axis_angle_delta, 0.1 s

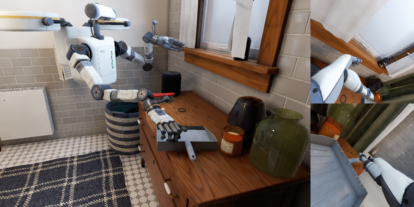R 681 -297 51, 30 -23 -92, 85 -38 37, 0, tips 64 96 80, 23 81 105, 5 85 111, -14 78 106, -32 69 92. L 448 248 382, 79 -59 -15, -57 -81 16, 96, tips 15 12 123, 21 -106 124, 4 -106 125, -13 -107 122, -28 -104 102. Camera 943 -883 470, -45 81 -37, 87 49 1

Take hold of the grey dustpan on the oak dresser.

right position: 0.2 0.1 -1.2; rotation: 0.87 -0.46 -0.18 5.7; thumb: 0.0 0.0 -0.1; index: 0.0 0.0 0.0; middle: 0.0 0.0 0.0; ring: 0.0 0.1 0.0; little: 0.0 0.0 0.0
left position: 0.0 0.0 0.0
